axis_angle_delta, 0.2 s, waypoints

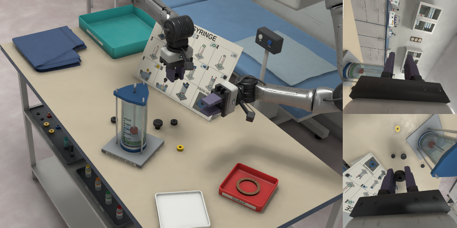R 427 -35 266, 0 0 -100, 99 -15 0, 24. L 455 152 259, 100 -1 0, 0 0 100, 26. Base. Camera 1433 1038 1191, -55 -59 -59, -76 65 6

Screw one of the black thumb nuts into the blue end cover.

right position: 4.6 0.8 2.5; rotation: -0.84 0.51 -0.20 0.1; gripper: 1.2
left position: 0.0 0.0 0.0
base: 0.0 0.0 0.0
